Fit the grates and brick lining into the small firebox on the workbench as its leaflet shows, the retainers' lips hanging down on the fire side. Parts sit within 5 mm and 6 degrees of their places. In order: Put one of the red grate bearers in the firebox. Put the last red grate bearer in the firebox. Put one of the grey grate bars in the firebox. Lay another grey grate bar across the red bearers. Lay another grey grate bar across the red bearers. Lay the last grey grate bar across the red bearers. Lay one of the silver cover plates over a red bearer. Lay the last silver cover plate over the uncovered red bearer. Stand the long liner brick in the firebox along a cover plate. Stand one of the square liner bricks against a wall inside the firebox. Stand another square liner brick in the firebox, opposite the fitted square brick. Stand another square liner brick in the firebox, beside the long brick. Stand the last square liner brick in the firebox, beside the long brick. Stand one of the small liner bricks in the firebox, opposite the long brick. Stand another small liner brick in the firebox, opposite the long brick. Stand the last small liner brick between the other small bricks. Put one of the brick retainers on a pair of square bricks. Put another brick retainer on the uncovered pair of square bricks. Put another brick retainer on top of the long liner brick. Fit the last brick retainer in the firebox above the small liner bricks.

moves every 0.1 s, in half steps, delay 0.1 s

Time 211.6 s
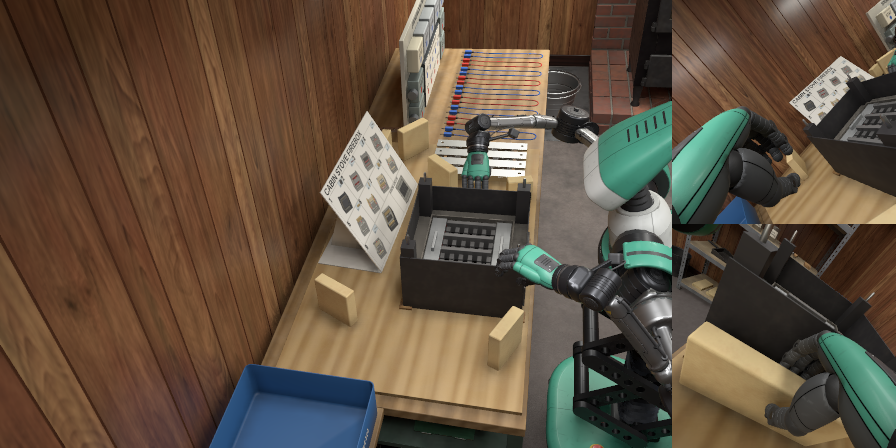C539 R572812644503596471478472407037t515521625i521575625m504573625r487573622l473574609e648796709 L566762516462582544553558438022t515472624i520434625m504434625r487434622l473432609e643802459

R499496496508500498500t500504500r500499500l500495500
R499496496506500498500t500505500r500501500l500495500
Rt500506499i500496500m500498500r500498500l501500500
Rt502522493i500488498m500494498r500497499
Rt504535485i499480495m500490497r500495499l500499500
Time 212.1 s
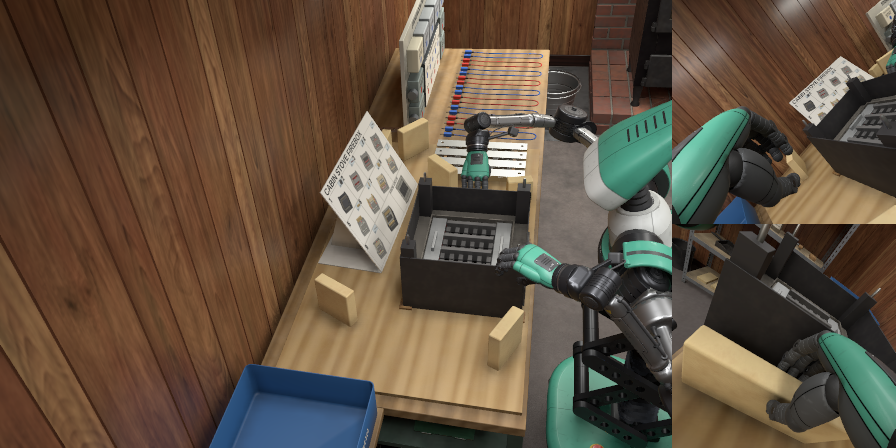C539 R572811644505597476477478405033t515525625i521575625m505571625r487571622l472569609e646795709 L566761516462582544553558438022t515472624i520434625m504434625r487434622l473432609e643802459

Rt504538482i499482495m500489496r501493498l500497500
Rt504538482i499481494m500487495
Rl500496499
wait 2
R499496498
R499494498
R500492500504500499500
R501488502506502498500
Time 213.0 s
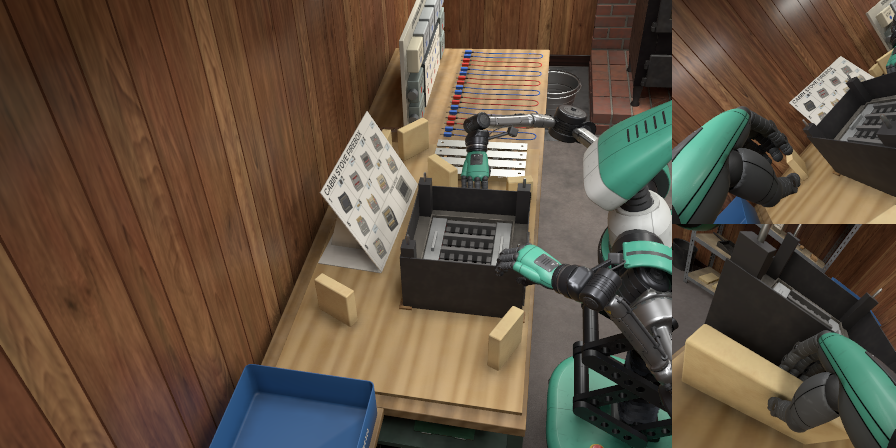C539 R572811644505597476478478405026t515529624i520570625m504570625r488570622l472570609e645795708 L566762516462582544553558438022t515472624i520434625m504434625r487434622l473432609e643802459

R502486506510502497500
R503486510512502499500
R504484514514502498500
R505484513514500498500
R507484511512500497500
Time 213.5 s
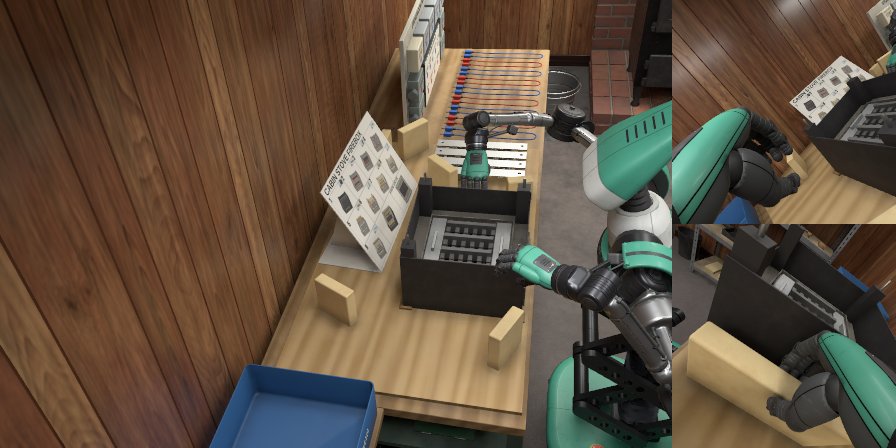C539 R572811646507599485477487404026t517529624i520570625m504569625r488568621l472568609e644793708 L566762516462582544553558438022t515472624i520434625m504434625r487434622l473432609e643802459

R506486507508500498500
R503478503
Rt501538482l500499500
Rt503539481m500489496
hold
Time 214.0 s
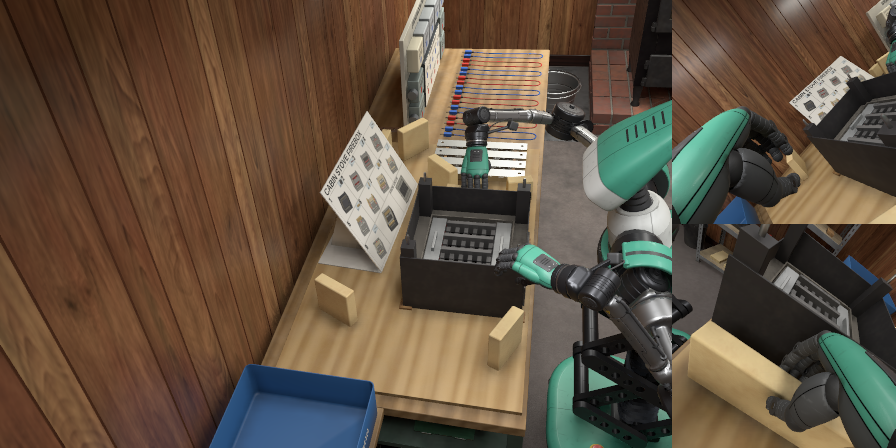C539 R573809648509599491477493403026t517529624i520570625m504569625r488568621l472567609e643792707 L566762516462582544553558438022t515472624i520434625m504434625r487434622l473432609e643802459

hold
hold
R504488499
R503488497
R503488497
